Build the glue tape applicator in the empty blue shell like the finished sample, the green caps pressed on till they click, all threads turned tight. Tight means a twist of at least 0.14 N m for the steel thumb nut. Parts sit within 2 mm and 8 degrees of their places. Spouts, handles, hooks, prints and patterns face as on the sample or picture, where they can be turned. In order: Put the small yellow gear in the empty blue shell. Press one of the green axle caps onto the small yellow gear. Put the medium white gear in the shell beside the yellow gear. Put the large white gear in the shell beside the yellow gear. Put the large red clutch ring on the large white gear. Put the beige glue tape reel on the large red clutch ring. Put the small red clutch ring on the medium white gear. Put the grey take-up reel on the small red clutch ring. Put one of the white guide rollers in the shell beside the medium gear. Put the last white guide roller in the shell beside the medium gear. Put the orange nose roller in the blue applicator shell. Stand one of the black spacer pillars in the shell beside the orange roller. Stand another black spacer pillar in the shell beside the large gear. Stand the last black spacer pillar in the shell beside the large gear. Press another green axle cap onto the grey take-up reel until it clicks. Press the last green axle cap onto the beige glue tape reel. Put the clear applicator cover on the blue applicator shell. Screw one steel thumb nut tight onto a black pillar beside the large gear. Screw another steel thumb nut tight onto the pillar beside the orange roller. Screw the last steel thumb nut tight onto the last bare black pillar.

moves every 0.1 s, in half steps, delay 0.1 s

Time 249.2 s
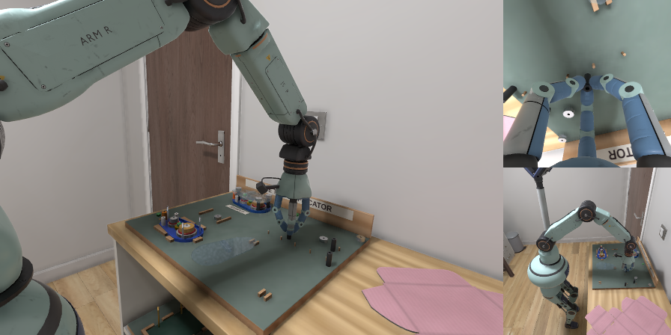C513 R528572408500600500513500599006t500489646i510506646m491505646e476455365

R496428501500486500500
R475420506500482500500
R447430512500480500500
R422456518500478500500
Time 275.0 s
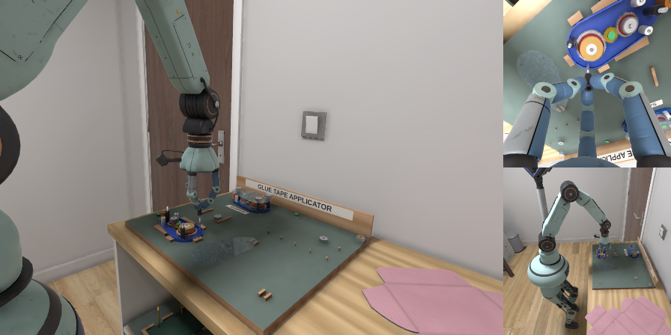C513 R469562412500600500526500596006t500491646i511506646m491506646e444433361

R501508502
R501508502
R500508500
R500510500
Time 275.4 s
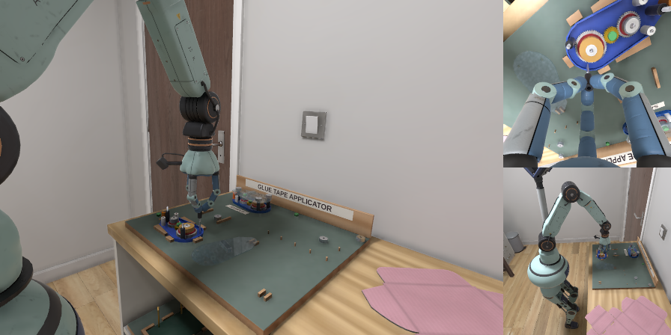C513 R469564412500600500526500596006t500491646i511506646m491506646e445434362

R500510500
R502510499
R502512499
R500512500
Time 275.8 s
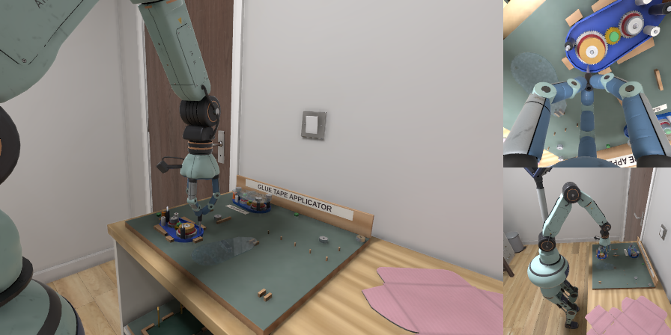C513 R469566412500600500526500596006t500491646i511506646m491506646e446435364

R500510500
R500510500
R500510500
R500510500
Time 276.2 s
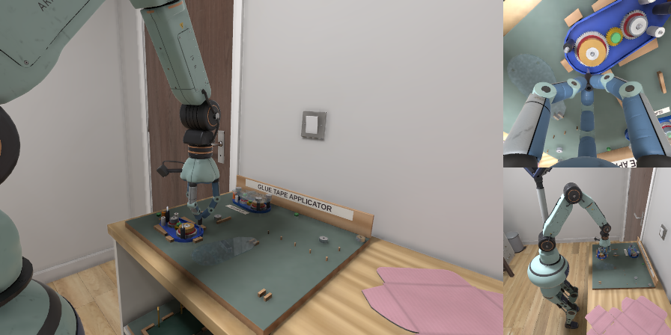C513 R469568412500600500526500596006t500491646i511506646m491506646e447436365

R500512500
R500512500
R500510500
R500510500t500509496i484493491m514494492
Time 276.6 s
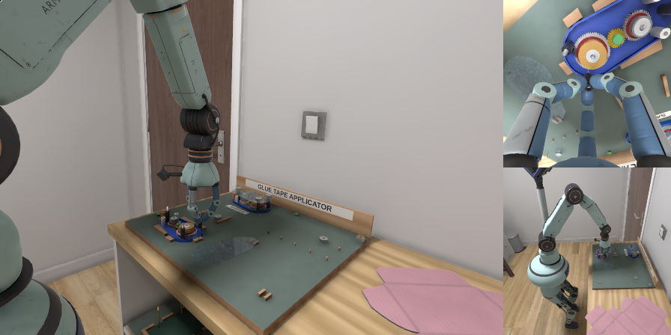C513 R469571412500600500526500596006t500491646i511506646m491506646e447437366

R500512500
R500512500
R500510500
R500510500
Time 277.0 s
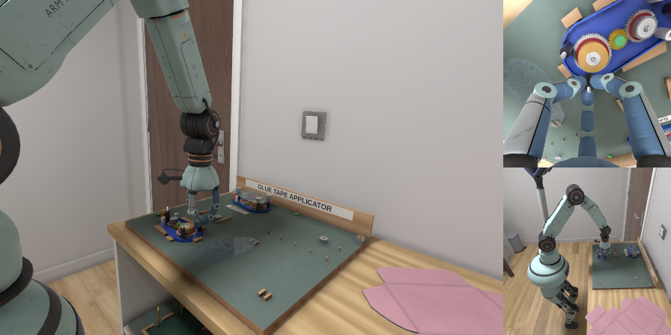C513 R469573412500600500526500596006t500491646i511507646m491506646e448439368

R500510500
hold
hold
hold
Rt500507496i488494493m510495494
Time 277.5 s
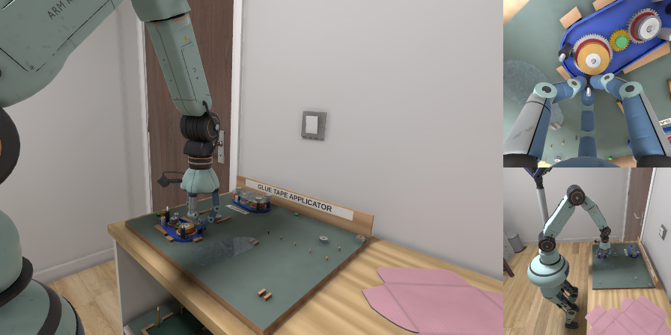C513 R469575412500600500526500596006t500491646i511506646m491506646e448439369

Rt500502499i496498498m504498498
Rt500499500i501501500m499501500
Rt500497500i503502500m498502500
Rt500496500i503502500m497502500
hold
Rt500497500i501500500
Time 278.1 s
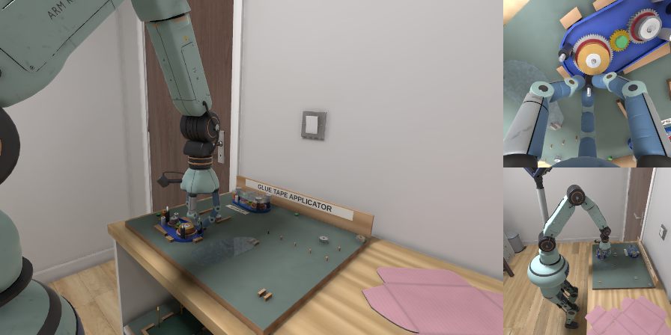C513 R469575412500600500526500596015t500486646i515509647m488508647e448439369

Rt500498500i499499500m499500500
Rt500498500
hold
R500494500m499500500
R500480500
R500466500
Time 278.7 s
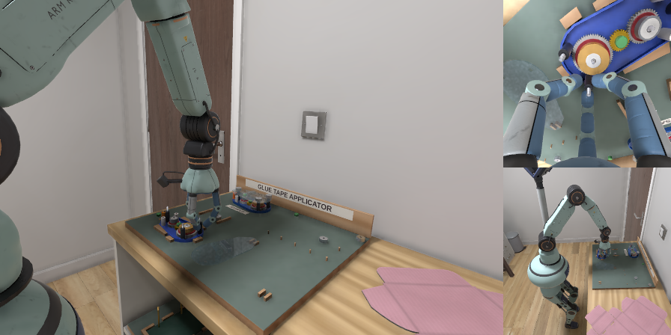C513 R469574412500600500526500596016t500484646i514508647m487508647e448438368

R500460500
R499464498
R500478500
R500492500498500501500
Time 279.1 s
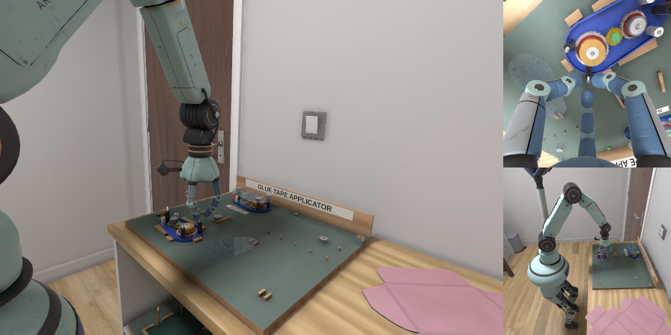C513 R469566412500600500526500596016t500484646i514508647m486508647e446435364

hold
hold
Ri501501500
Rt500490503i508505503m492504503
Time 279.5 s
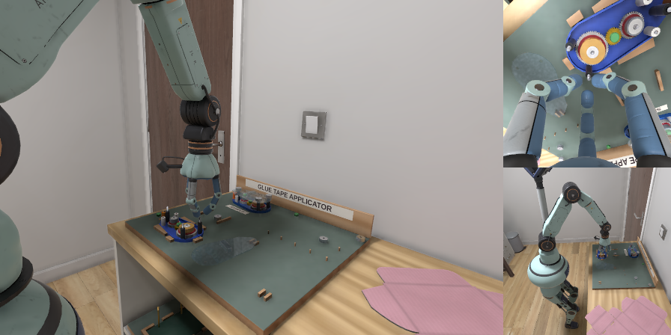C513 R469565412500600500526500596016t500484646i514508647m486508647e446435363

Rt500470506i527516506m473515506
Rt500449503i544526503m455525503
Rt500450498i547527497m452527497
Rt500463494i534520494m466520494
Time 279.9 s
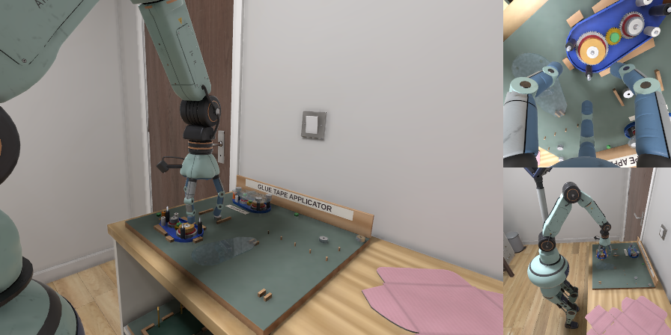C513 R469565412500600500526500596108t500437651i553531652m447530652e446435363

Rt500483496i518510495
Rt500492497
Rt500497499
hold
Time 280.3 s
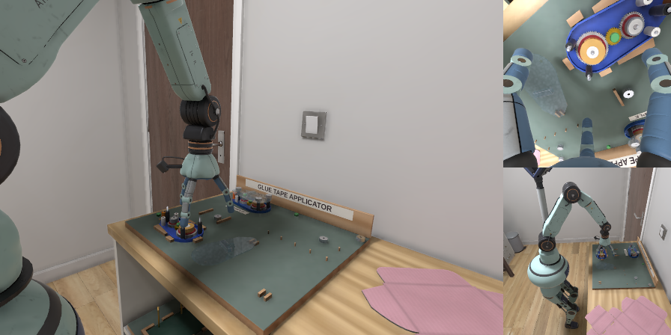C513 R469565412500600500526500596142t500418647i570541647m430541647e446435363

hold
R497486502t500506501i495497500m505497500
R489472508500502500500t500513500i490494500m510494500
R466472525t500512500
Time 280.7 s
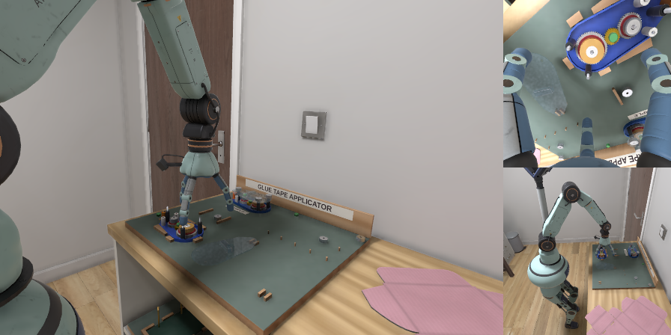C513 R468562412500600500527500596135t500424647i565538647m435538647e444433362

R444482542t500509499i492495499m509495499
R429492555500502500500t500506499i491495499m509495499
R423498560t500505500i491495500m509494500
R418500561500502500500t500506500i490494500m510494500
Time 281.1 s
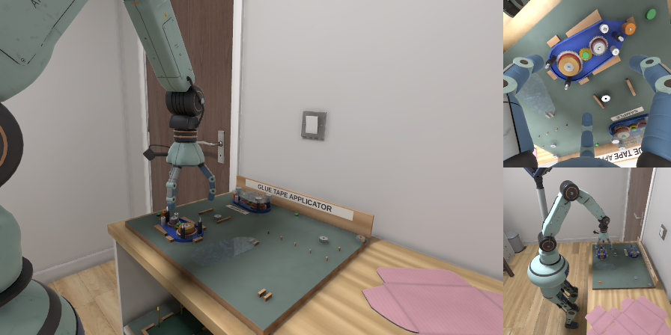C513 R454560424500600500528500596110t500435646i554531647m446531646e438434366

R420502560t500507500i490494500m511494500
R421502558t500508500i490494500m510494500
R426510555501502502500t500508500i490494499m510494499
R447530539t500508500i490494495m510494494
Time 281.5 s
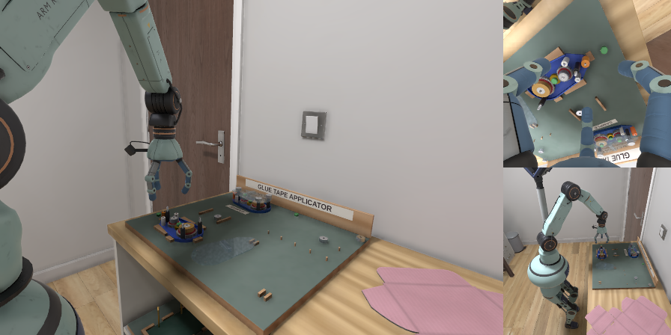C513 R438560435500600499529501596089t500443646i544525647m457525647e432437372

R470550523t500508500i489494491m510494491
R490560510t500508500i488493487m512493487
R498560501500500500500t500512495i490494490m511494491
R502552499t500512492i490495495m510494495
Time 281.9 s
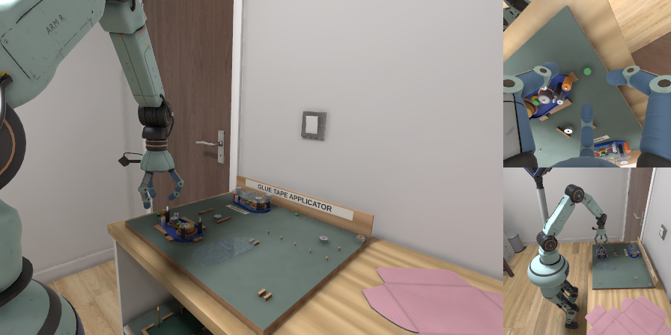C513 R433573440500600499530501596056t500455646i527516634m473516634e430445382

R500542500t500511490i491495499m509495499
R500522500t500512491m505497500
Rt500510494i495497500m505497500
Rt500508497i496498500m504498500
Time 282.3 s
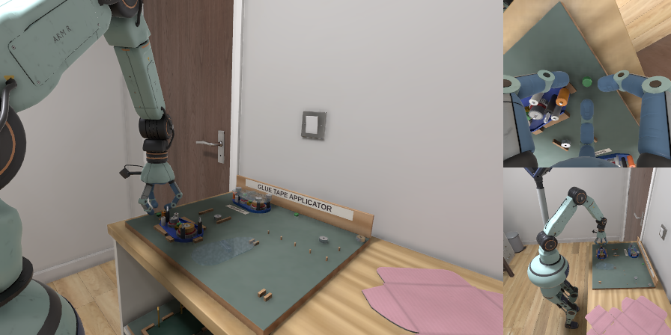C513 R433578440500600499530501596033t500471634i519511633m481511633e430448385

Rt500505499
Rt500505500
Rt500507500
R500502500t500504498i498498498m502499498
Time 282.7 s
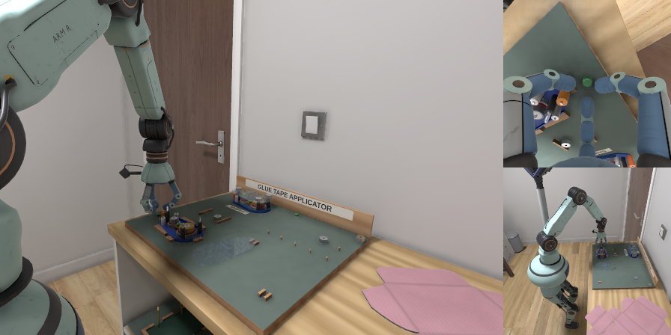C513 R433578440500600500530501596024t500478633i516510633m484510633e430448385

R500512500t500503500i500500499m500500499
R500522500
R500524500m499500501
R500518500t500501500
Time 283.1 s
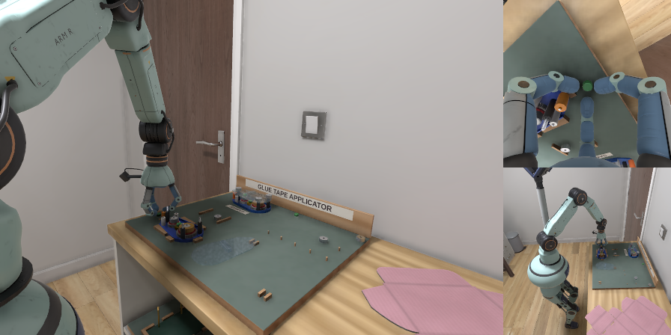C513 R433582440500600499530501596022t500481633i516509632m484509632e430451387

R500510500
hold
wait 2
Rt500505500i496498501m505498500
hold
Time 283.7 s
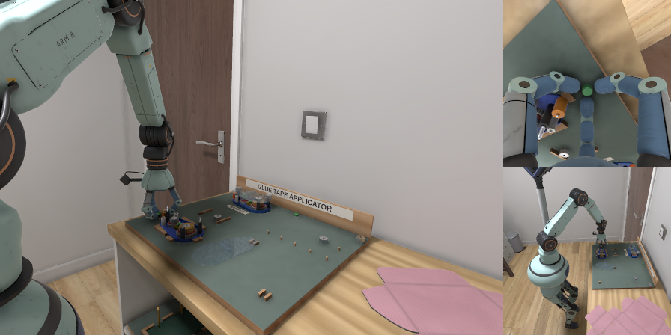C513 R433583440500600499530501596020t500482633i516509632m484509633e430451387

Rt500505500i496497500m505498500
Rt500505500i495497500m505497500
Rt500504500i495497500m504497500
Rt500500499i499499499m501499499
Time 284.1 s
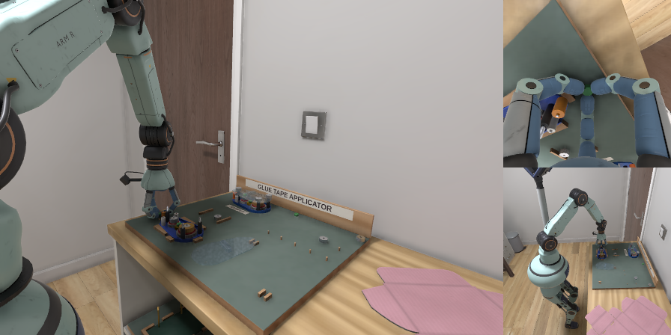C513 R433583440500600500530501596010t500487633i512507633m489507633e430451387

Rt500502497i496498496m504498496
Rt500504496i494496494m506496494
Rt500505496i493496494m507496494
Ri494496496m506497496
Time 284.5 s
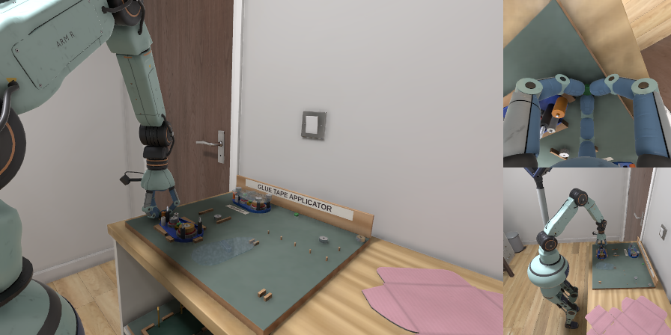C513 R433583440500600500530501596009t500488632i511506632m490506632e430451387

Rt500504498
hold
hold
R500490500
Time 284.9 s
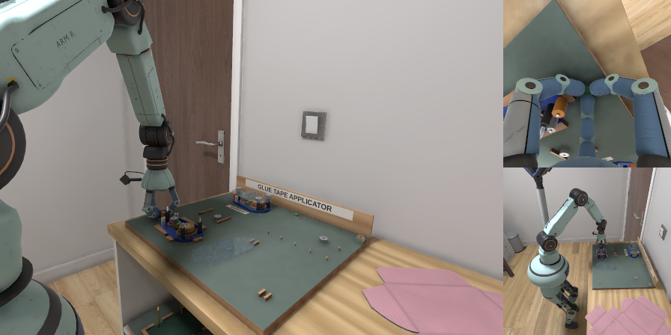C513 R433583440500600500530501596008t500488632i511506632m490506632e430451387

R500478500
R500458500500498500500
R502442499500494500500
R510436490500484500500
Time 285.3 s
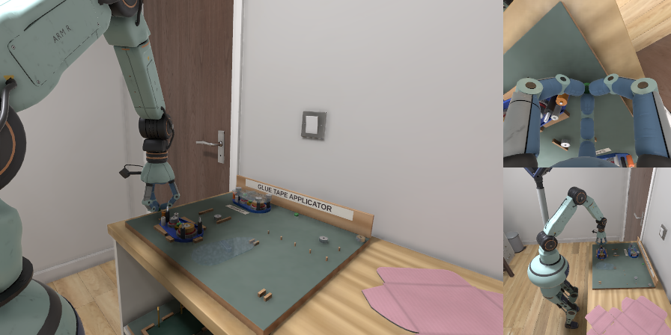C513 R433575440500600500528500596008t500488632i511505632m490506632e430446383

R520442480500472500500
R534460465500466500500
R545480454498466501500
R550494450498468501500
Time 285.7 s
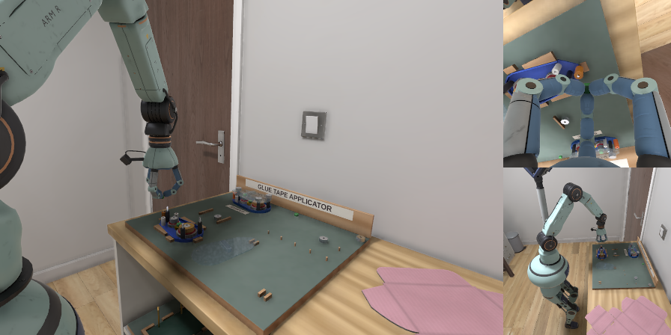C513 R440566432500600500505500600008t500488632i511505632m490506632e433439374

R549502451500466500500
R540510460500466500500
R529520471500468500500
R516528485500478500500
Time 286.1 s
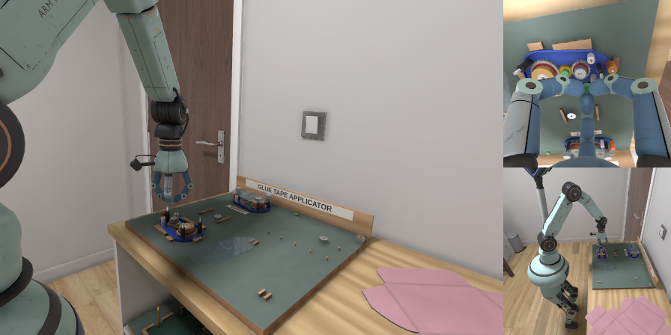C513 R448568423499600500480500598008t500488632i511505632m490506632e437437371

R505530496499488498500
R500520500
hold
hold
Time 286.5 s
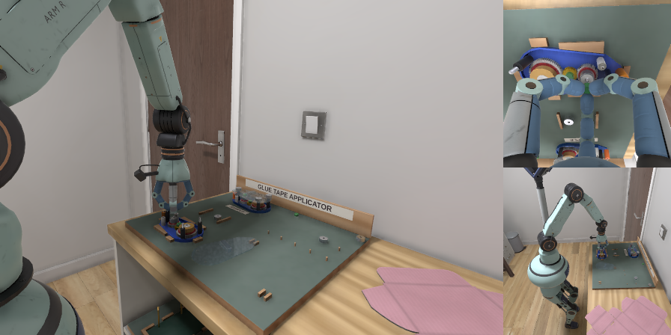C513 R449572423500600500475501597008t500488632i511505632m490506632e438439373

hold
R500502500
R497506500
R497510500t500504497i494498496m505496496
R499510498
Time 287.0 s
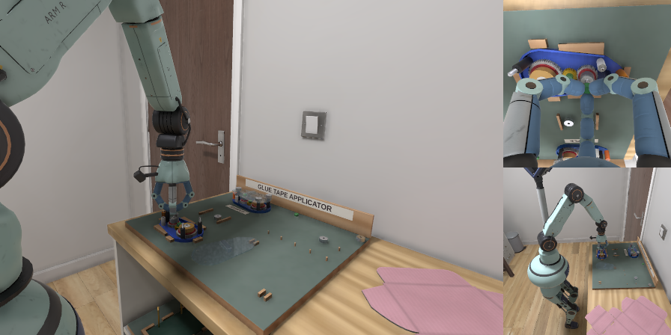C513 R449573423500600499475501597008t500488632i511505632m490506632e438440374

R500508500
R501508502
R501508502
R500508500
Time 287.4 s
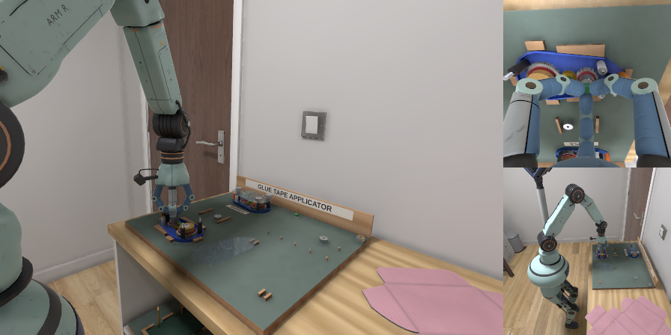C513 R449575423500600499475501597008t500488632i511506632m489505632e438441375

R500506500
hold
Rm507498496
hold
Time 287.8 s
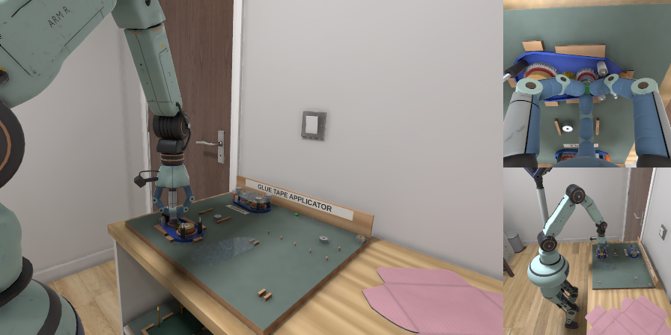C513 R449576423500600499475501597008t500488632i511506632m489505632e438441376

hold
R500506500t500508495i489494492m512495492
R500512500t500513491i483491485m518492486
R500518500t500514490i481490484m519491484
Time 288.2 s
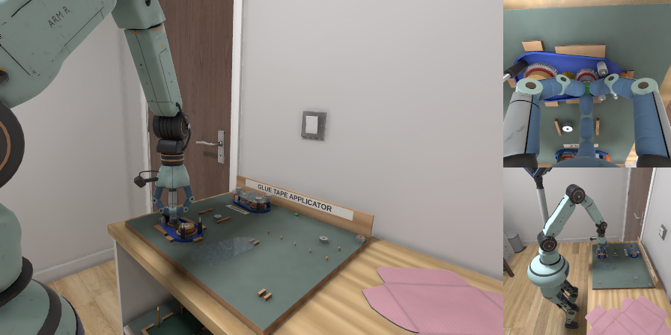C513 R449576423500600500475500597008t500488632i511506632m489505632e438441376

R500522500
Ri481489484m519490484
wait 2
R500514500
R500510500
R500504500
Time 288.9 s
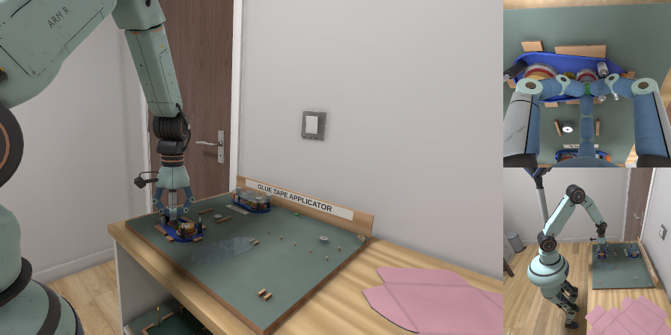C513 R449576423500600500475500597008t500488631i511506631m489505631e439442376

R500500500
R500498500
R500496500
hold
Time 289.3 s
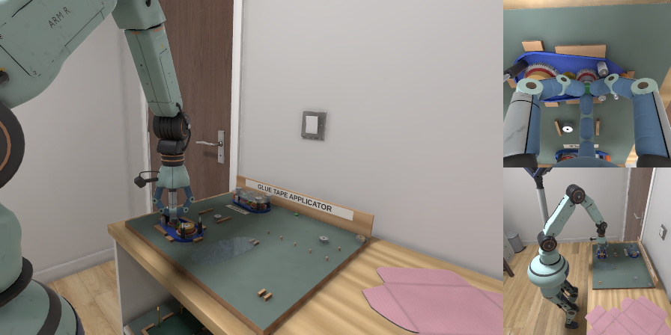C513 R449576423500600499475501597008t500489632i511506632m489505632e438441376

hold
hold
R500502500t500511491i484491486m516492486
R500504500t500509493i487493489m514493489
R500504500t500508494i488494491m512494491
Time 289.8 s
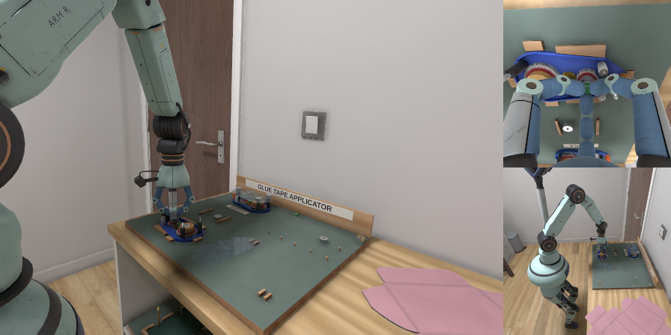C513 R449576423500600499475501597008t500488632i511506632m489505632e438441376

Rt500507495i490494492m510495492
Rt500506496i491495493m509495493
Rt500505496i492495494m509496494
Rt500504497i494497496m506497496
Rt500501499i498499499m502499499
Rt500499500i501501500m499501500
Rt500497500i503502500m497502500
Rt500495500i505503500m495503500
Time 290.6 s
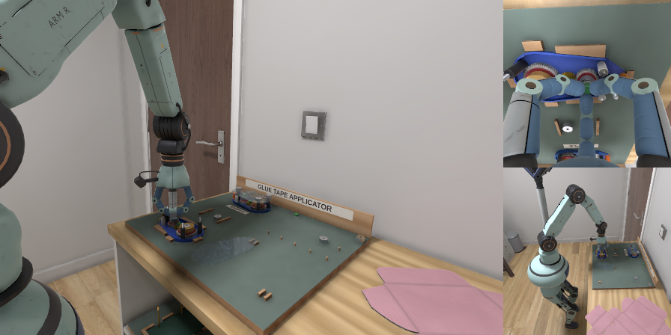C513 R449576423500600500475500597009t500488632i511506632m489505632e438441376

Rt500494500m495503500
Rm497503501
Rt500498501
hold
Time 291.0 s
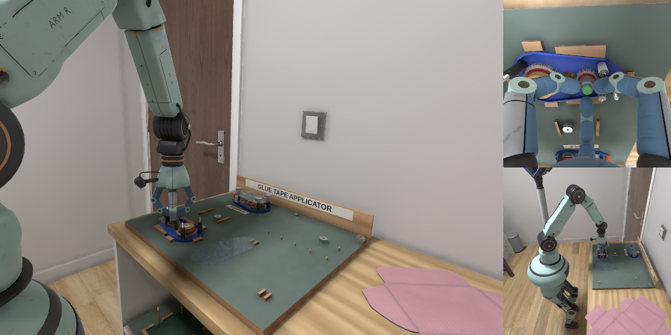C513 R449576423500600499475501597021t500481632i516509632m484509633e438442376

R500498500
hold
R499496498
R499492498
R500478500
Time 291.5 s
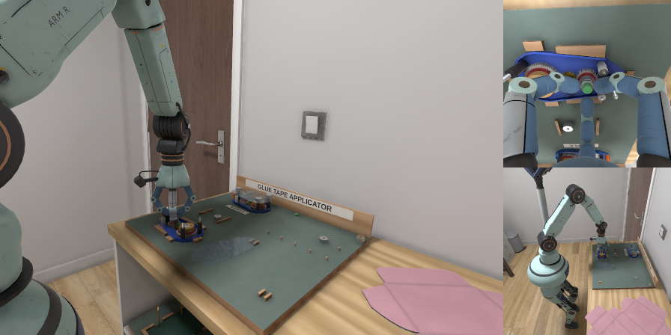C513 R449575423500600500475500597021t500481633i516509632m484509633e438441375

R500462500
R501440502504508502500
R510424503504516502500
R538430511507520502500
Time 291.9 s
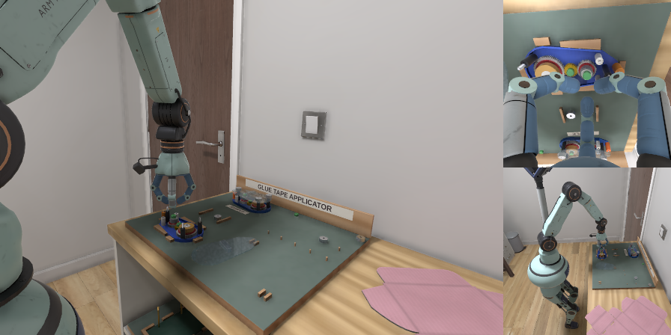C513 R450563423499600502481498598021t500481633i516509632m484509633e437434367

R567446520508526504500
R588474524507528502500
R596492528507528502500
R599500529508528501500
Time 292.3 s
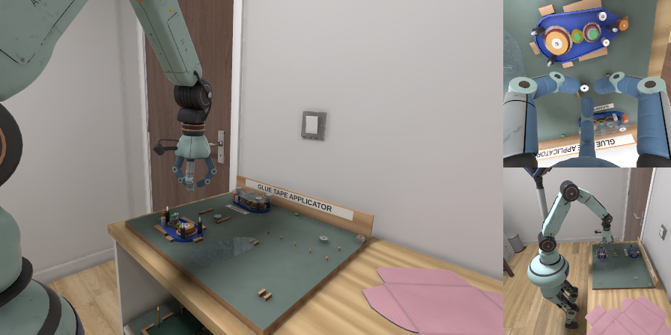C513 R464555427498600507498493600021t500481633i516509632m484509633e441433364

R599502529508528501500
R600502530508528501500
R601500529510528503500
R597500527511528502500
